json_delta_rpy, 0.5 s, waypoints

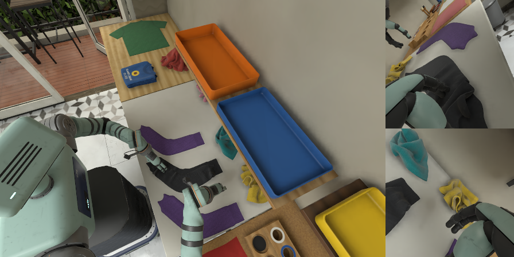R 554 -171 882, 0 0 -100, 100 -1 0, 52, tips 13 7 104, 18 72 105, 3 72 105. L 364 75 794, 0 0 -100, -55 83 0, 81, tips 13 5 104, 18 -89 104, 4 -89 105. Base. Camera 403 -276 1696, 21 46 -86, 91 -40 1

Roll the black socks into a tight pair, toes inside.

{"right": {"position": {"x": 0.4, "y": -0.1, "z": -0.1}, "index": {"index_x": 0.0, "index_y": -0.7, "index_z": -0.2}, "middle": {"middle_x": 0.0, "middle_y": -0.6, "middle_z": 0.0}}, "left": {"position": {"x": -3.0, "y": 4.2, "z": -1.5}, "rotation": {"roll": 0.3, "pitch": 0.3, "yaw": 0.0}, "thumb": {"thumb_x": 0.0, "thumb_y": 4.8, "thumb_z": -1.0}, "index": {"index_x": -0.2, "index_y": -0.1, "index_z": 0.6}, "middle": {"middle_x": -0.2, "middle_y": -3.0, "middle_z": 0.9}}, "base": {"forward": 0.1, "left": 0.0, "turn_left": 0.0}}
